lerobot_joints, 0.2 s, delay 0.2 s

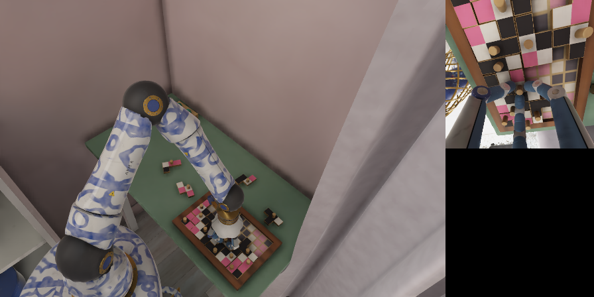R joints 25 49 -45 127 68 35 -32, 213 -319 796, -1 1 -100, -1 -100 -1, 18, tips 0 -17 147, 15 9 147, -15 9 147. Torso joints 543. Base. Camera -230 -248 1784, 64 -7 -77, -7 -100 3
{"j1.pos": 25.1, "j2.pos": 48.9, "j3.pos": -45.2, "j4.pos": 127.1, "j5.pos": 68.4, "j6.pos": 35.0, "j7.pos": -32.3, "grip.pos": 13, "thumb_x.pos": 0.0, "thumb_y.pos": -16.9, "thumb_z.pos": 146.6, "index_x.pos": 14.7, "index_y.pos": 8.9, "index_z.pos": 146.7, "middle_x.pos": -14.9, "middle_y.pos": 8.5, "middle_z.pos": 146.8, "t1.pos": 543.5, "forward.pos": 0.0, "left.pos": 0.0, "turn_left.pos": 0.0}

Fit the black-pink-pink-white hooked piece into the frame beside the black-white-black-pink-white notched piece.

{"j1.pos": 23.6, "j2.pos": 47.2, "j3.pos": -47.2, "j4.pos": 127.6, "j5.pos": 65.8, "j6.pos": 36.0, "j7.pos": -30.3, "grip.pos": 13, "thumb_x.pos": 0.0, "thumb_y.pos": -16.3, "thumb_z.pos": 146.7, "index_x.pos": 14.9, "index_y.pos": 8.9, "index_z.pos": 146.6, "middle_x.pos": -14.6, "middle_y.pos": 8.4, "middle_z.pos": 146.8, "t1.pos": 543.5, "forward.pos": 0.1, "left.pos": 0.0, "turn_left.pos": 0.0}
